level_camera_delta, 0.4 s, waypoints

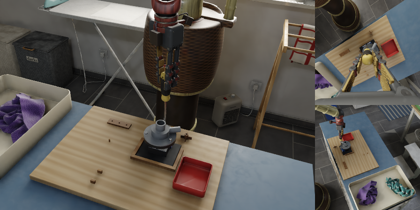R 45 472 784, 5 100 0, 66 -3 -75, 31. Camera 759, 2 59 81, 100 -4 0

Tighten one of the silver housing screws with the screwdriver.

R501503507501611502469
